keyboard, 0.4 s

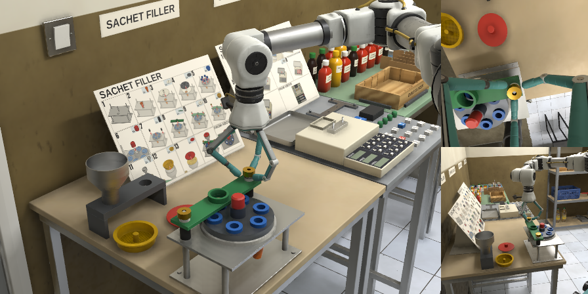R 58 640 1113, 1 100 0, 99 -1 13, 33, tips 0 -23 168, 20 11 168, -20 11 168. Base. Camera 776, 0 44 90, 100 1 0

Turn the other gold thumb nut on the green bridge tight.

> a1 w1 q50
